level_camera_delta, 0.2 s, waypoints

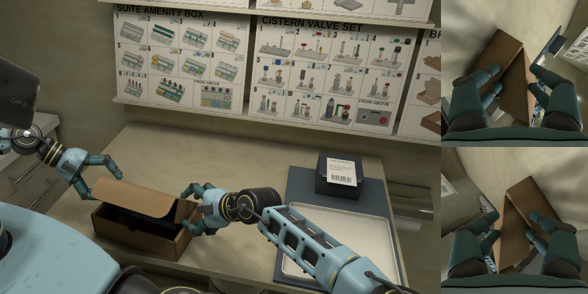R -52 598 645, -61 58 55, 8 73 -68, 46, tips 19 -31 131, 19 31 131, -19 28 131, -19 -33 132. L -265 597 731, 81 58 -2, 53 -73 44, 46, tips 19 31 131, 19 -31 131, -19 -30 131, -19 32 131. Base. Camera 690, 1 55 84, 100 -2 0

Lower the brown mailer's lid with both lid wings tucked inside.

R500505502500500499501t500501500i500500500m500508501r500505500 L481476502497495508514t500507500i500492500m500484500r500503500 B500500500
